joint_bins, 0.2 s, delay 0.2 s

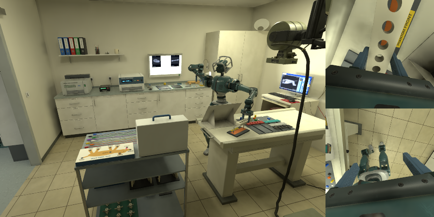R joints 143 42 -102 112 -45 98 -111, 319 -148 429, 0 0 -100, 0 -100 0, 110. L joints 90 71 -100 57 95 -81 -18, 452 611 135, 0 0 -100, -7 -100 0, 52. Torso joints 464. Base. Camera 2153 1372 876, -58 -74 -34, -79 62 -1

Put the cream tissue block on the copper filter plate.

128 128 128 128 128 128 128 255 125 126 129 131 129 132 133 97 128 128 128 128
